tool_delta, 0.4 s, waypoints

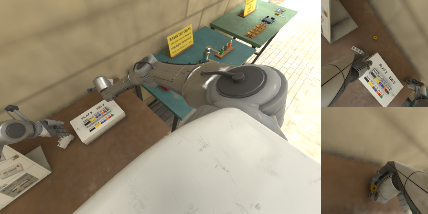R -363 742 587, 0 100 0, -18 0 98, 18, tips 16 34 134, 25 67 135, 6 69 135, -11 45 63. L -447 566 284, 54 45 71, 53 -84 13, 40, tips 30 -104 101, 29 -155 104, 5 -166 111, -19 -156 105. Base. Head -43 58. Camera 759, 0 85 52, 100 0 0

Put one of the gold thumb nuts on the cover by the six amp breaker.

R500500489500500500486t500507498i500496499m501495498r500501498 L500500500500500501501t500500500i500500500m500501501r500500500 B500500500 E498500
